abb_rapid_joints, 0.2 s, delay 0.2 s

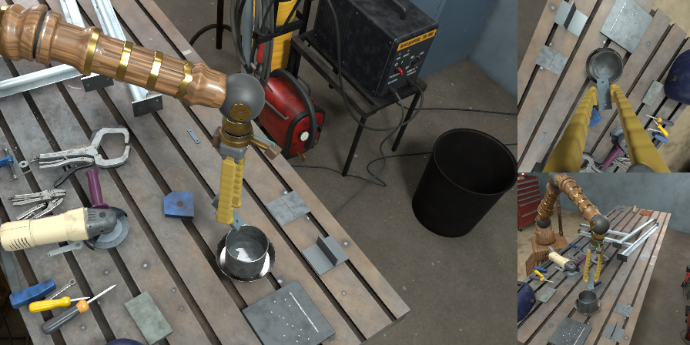R joints -10 44 62 -8 74 -161, 1071 136 173, 1 -14 -99, -12 -98 14, 33. Camera 1195 -574 1247, -6 61 -79, 97 20 9
MoveAbsJ [-9.7,44.4,62.5,-8.2,74.2,-160.9], vmax, fine, tool0;
g_MoveTo 32.6;

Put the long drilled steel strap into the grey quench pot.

MoveAbsJ [-4.9,53.4,44.3,1.4,89.0,-164.4], vmax, fine, tool0;
g_MoveTo 0.0;
